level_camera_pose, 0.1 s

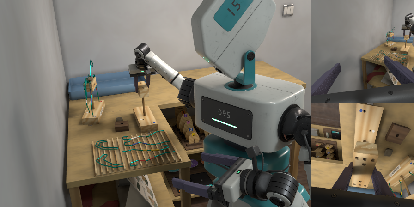R -115 632 1800, -9 89 45, -98 0 -20, 48. L 63 551 867, -75 15 65, 65 -8 76, 128. Base. Camera 1639, -3 37 93, 100 7 0
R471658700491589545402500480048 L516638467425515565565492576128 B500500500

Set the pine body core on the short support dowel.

R471659700491589544402500480070
